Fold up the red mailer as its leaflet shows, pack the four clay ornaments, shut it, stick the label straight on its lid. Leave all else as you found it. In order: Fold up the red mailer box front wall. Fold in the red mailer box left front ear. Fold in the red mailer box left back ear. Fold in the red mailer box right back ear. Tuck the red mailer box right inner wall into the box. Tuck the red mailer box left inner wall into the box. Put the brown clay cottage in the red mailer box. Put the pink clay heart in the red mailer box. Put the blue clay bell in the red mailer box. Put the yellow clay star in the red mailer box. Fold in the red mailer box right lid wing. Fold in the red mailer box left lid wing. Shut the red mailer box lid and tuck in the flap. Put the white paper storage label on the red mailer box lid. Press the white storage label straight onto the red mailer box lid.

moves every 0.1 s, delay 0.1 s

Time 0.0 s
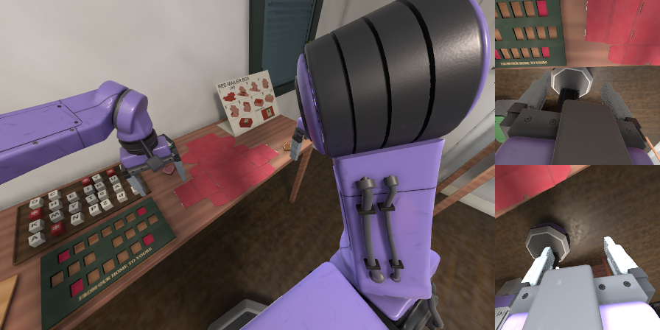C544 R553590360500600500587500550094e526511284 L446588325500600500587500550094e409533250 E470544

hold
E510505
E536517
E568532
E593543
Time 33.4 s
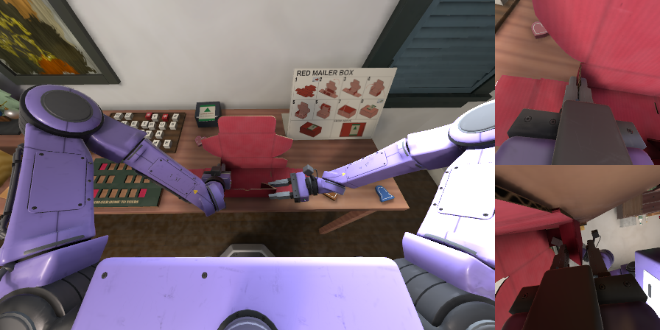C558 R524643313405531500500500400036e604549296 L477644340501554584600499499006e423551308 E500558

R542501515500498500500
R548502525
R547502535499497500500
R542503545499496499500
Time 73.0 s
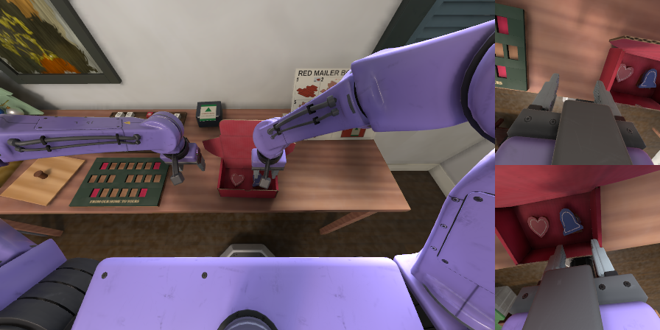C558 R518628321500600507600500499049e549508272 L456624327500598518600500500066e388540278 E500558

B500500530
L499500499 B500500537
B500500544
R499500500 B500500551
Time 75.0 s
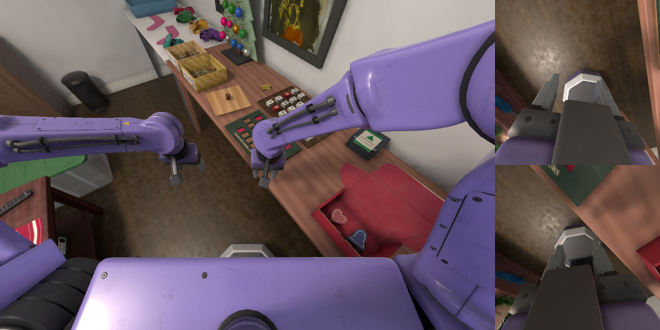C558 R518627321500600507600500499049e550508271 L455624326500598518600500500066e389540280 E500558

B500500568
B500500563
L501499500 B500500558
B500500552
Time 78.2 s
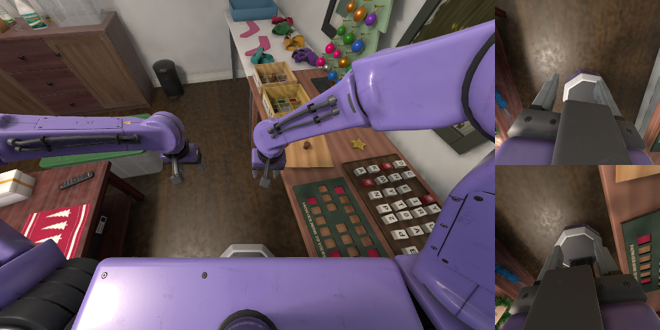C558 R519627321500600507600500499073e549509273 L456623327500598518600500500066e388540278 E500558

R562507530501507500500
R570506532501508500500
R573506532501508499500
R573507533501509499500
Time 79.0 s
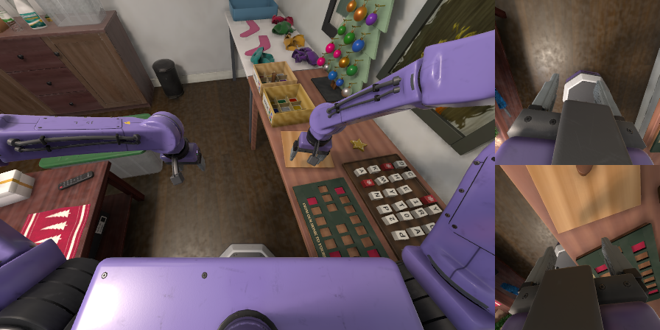C558 R561631341501600509598500482085e568512281 L456624327500598518600500500066e388540277 E500558

R574507534502508499500
R574507534502509499500e538522514
R574506534501509499500e538525514
R574506534501509499500e536528514
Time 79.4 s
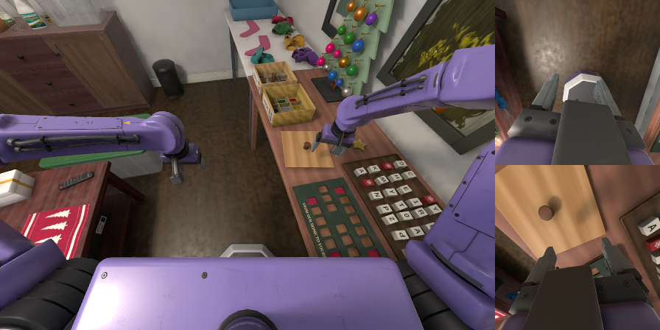C558 R584634351502599510596501473085e581518286 L456624327500598518600500500066e387540277 E500558

R574506534502508499500e534531514
R574507535502508499500e532535514
R574507535502509499500e530539514
R574507535502509499500
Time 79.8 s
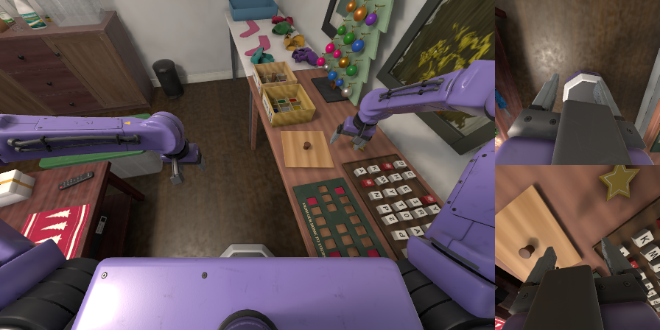C558 R607636362504599511593500464085e592528290 L456624327500598518600500500066e387540278 E500558

R574506534502509499500
R570506532502508499500
R551504523502506499500
hold
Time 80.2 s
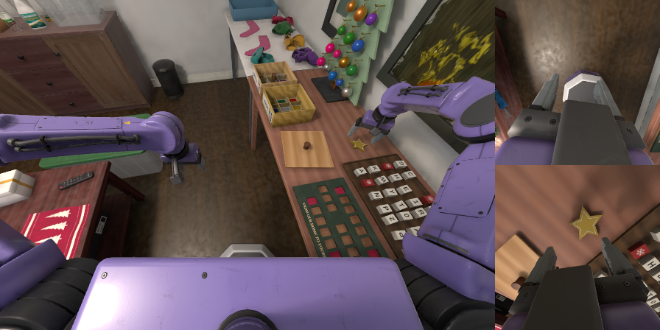C558 R630638372505599512590500456085e600543295 L456624327500598518600500500066e387540277 E500558

R511499506
hold
hold
hold
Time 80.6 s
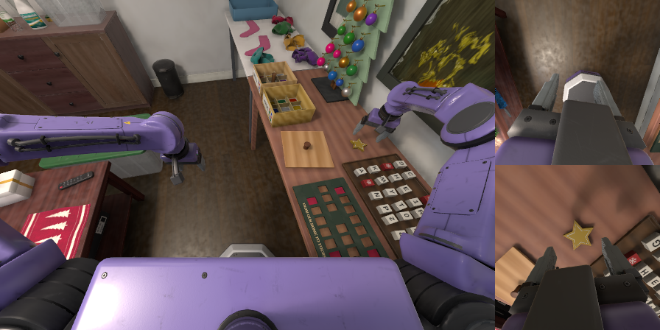C558 R635638375506599513589500454085e602549297 L456624327500598518600500500066e388540278 E500558

R500511498500498500495
R500521495500496499500
R500530491500495499495
R500532491500494499500
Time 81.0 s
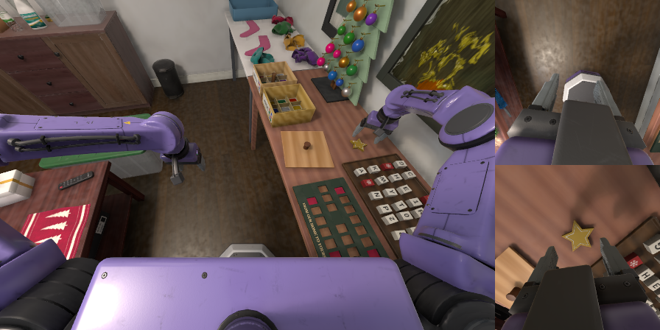C558 R635642374506599513590500456075e603550297 L456624327500598518600500500066e387540278 E500558

R500530493500496500497
R500526496
R500521498
R500515500
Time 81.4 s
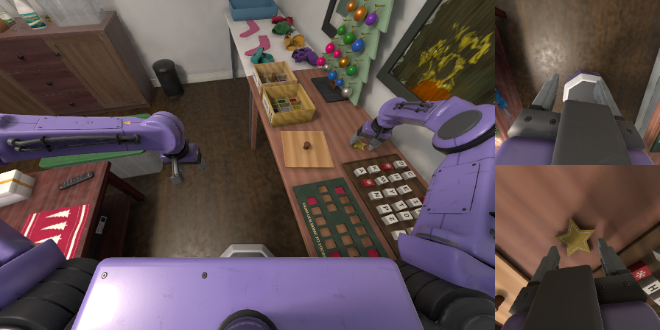C558 R635651372506599513592500460072e603554298 L456624327500598518600500500066e387540278 E500558

R499509500
hold
hold
R500500500
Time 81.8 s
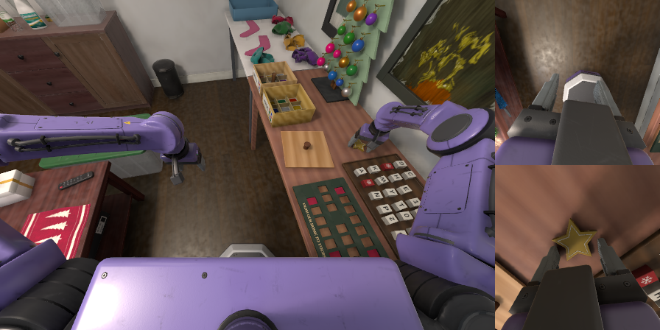C558 R635655372506599513592500460072e604556299 L456624327500598518600500500066e387540278 E500558

R500500500500500500495
hold
R500500500500500500495
hold
R500500500500500500495
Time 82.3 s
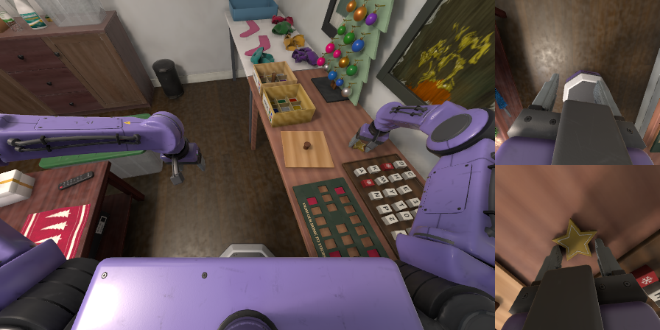C558 R635655372506599513592500460063e604556299 L456624327500598518600500500066e387540278 E500558

hold
R500500500500500500495
hold
R500499500500500500495
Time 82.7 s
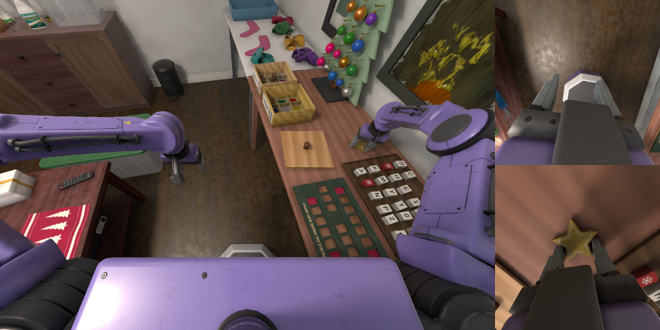C558 R635655372506599513592500460053e604557299 L456624327500598518600500500066e387540278 E500558

hold
R500499500500500500495
hold
hold
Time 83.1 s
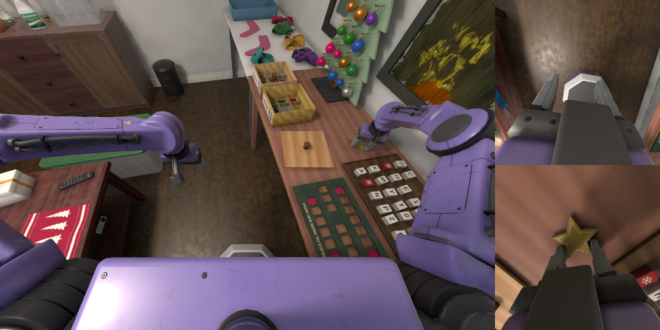C558 R635655372506599513592500460047e604556299 L456624327500598518600500500066e387540278 E500558

hold
R500500500500500500495
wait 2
R500473500
R499448499
R492431497500499500500
R482433491499498500500
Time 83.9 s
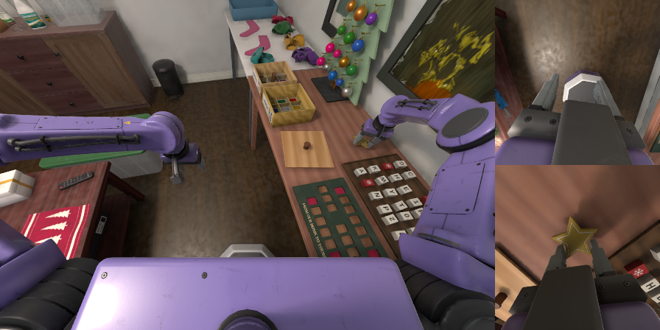C558 R635646372506599513592500460047e603552297 L456624327500598517600500500066e387540277 E500558

R464450484499496500500
R449469476499495500500e485449478
R435484470499494500500e479452478
R426492466500493500500
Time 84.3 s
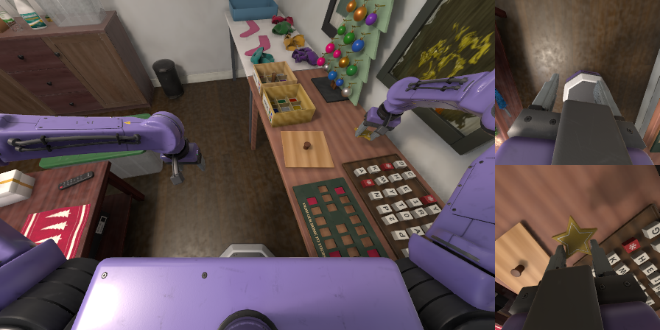C558 R623630367505599513593500464047e600535291 L456624327500598517600500500066e387540278 E500558

R422496463499492500500
R420498462499492500500
R420499462499492501500
R421499463499492501500
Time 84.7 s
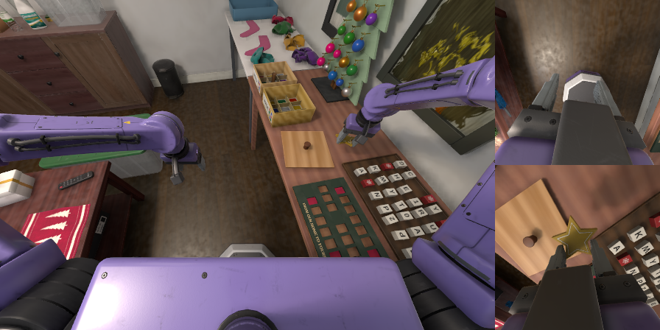C558 R599628356505599514596499472047e591522285 L456623327500598517600500500066e388540278 E500558

R421499463499492501500
R421499463500492500500
R420499463500492500500
R420500462500492500500
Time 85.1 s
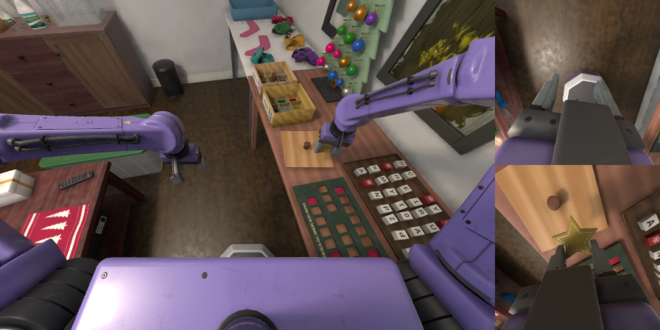C558 R574628345503599514598499480047e578513281 L456623327500598517600500500066e387540278 E500558

R420500462499492501500e459487485
R421500462499492501500e460490485
R420499463499492501500e460493484
R420499463499492501500e459495483
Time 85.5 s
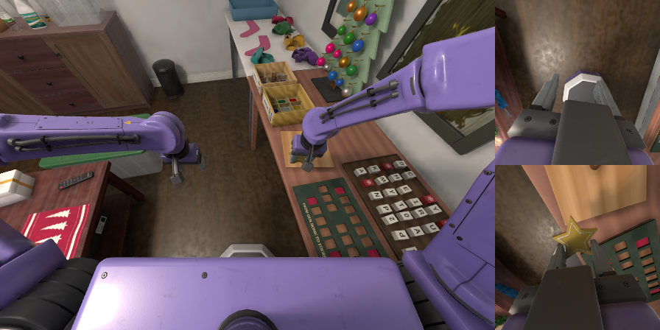C558 R548628334502599514599499489047e563509276 L456624327500598518600500500066e388540278 E500558

R420499463499492500500e459498482
R424500464499492501500e467500486
R445500473e480501492
R468500484500497501500e492501497
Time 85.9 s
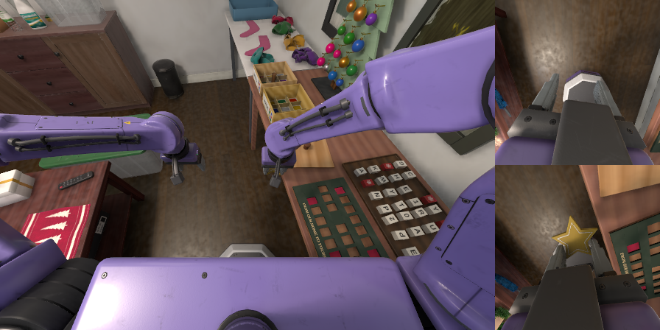C558 R524627323501599514600499497047e550507270 L456624327500598517600500500066e388540278 E500558

Re499500500
hold
hold
hold
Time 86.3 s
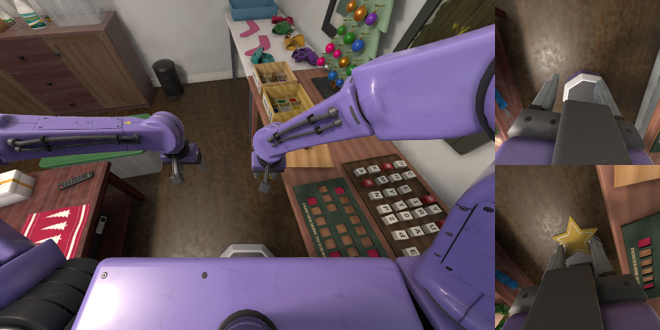C558 R518627320500599514600500499047e547507269 L456624327500598518600500500066e387540277 E500558

B497500500
R500500500 B490500500
B478500499
B466500498
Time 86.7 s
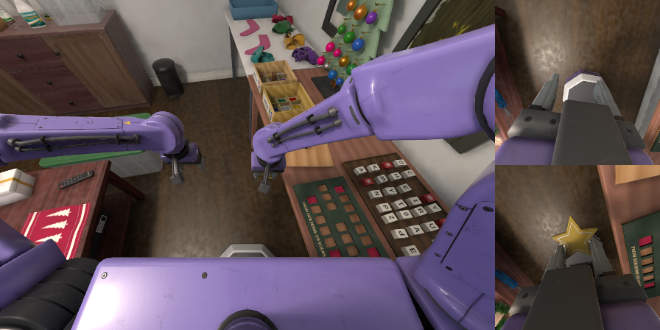C558 R518628320500599514600500499047e548507269 L456624326500599517600500500066e388540277 E500558

B456500498
B448500498
B441500497
B436500497
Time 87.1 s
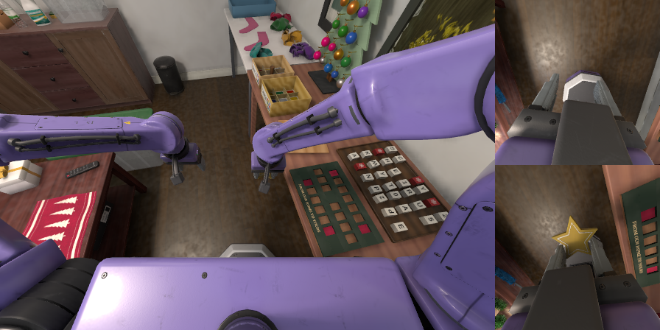C558 R518628320500599514600500499047e548507272 L456624327500598517600500500066e388540280 E500558

B434500497
B433500497
B435500497
B439500497
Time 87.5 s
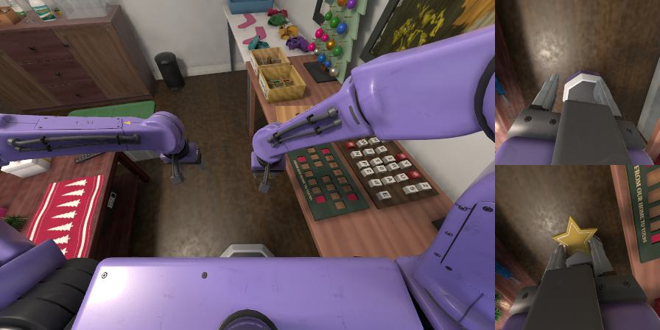C558 R518627321500599514600500499047e548507273 L456624327500598518600500500066e387540281 E500558

B445500497
B452500498
B462500498
B473500499
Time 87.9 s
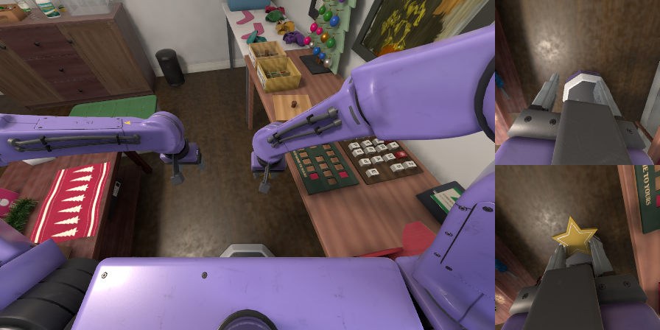C558 R518627321500599514600500499047e548507272 L456623327500598518600500500066e387540280 E500558

B484500499
B494500499
B500500495
B501500488
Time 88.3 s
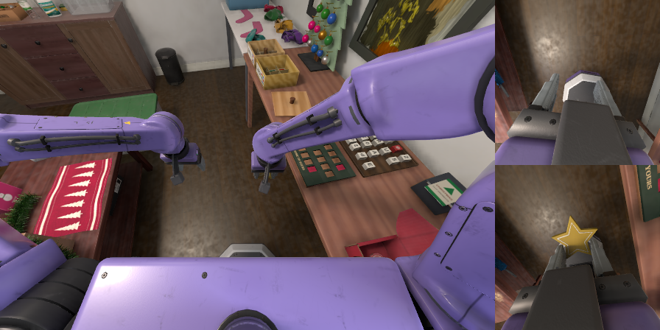C558 R518627321501599514600500499047e548507270 L456623327500598518600500500066e387540278 E500558

B500500479
R501499499 L501499499 B500500470
B500500463
R501500500 B500500456
